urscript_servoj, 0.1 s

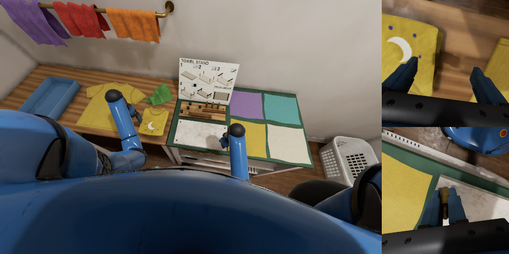R joints -9 -10 117 0 -107 -21, 363 -170 53, -1 0 -100, -50 87 0, 15. L joints 31 13 101 0 -113 -31, 439 435 106, 0 0 -100, 0 100 0, 94. Torso joints 720. Base. Head 8 64. Camera 91 9 824, 43 6 -90, 14 -99 0
servoj([-0.1608, -0.1742, 2.0394, -0.0026, -1.8713, -0.3621]) # right
rq_move(214) # right
servoj([0.5486, 0.2186, 1.7597, -0.0001, -1.9786, -0.5486]) # left
rq_move(0) # left
set_torso([0.720])
set_base([0.000, 0.000, 0.0000])
set_head([0.1392, 1.1185])

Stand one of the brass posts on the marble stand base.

servoj([-0.1592, -0.1739, 2.0216, -0.0018, -1.8506, -0.3633]) # right
rq_move(254) # right
servoj([0.5464, 0.2215, 1.7542, -0.0011, -1.9772, -0.5468]) # left
set_base([0.000, 0.000, -0.0001])
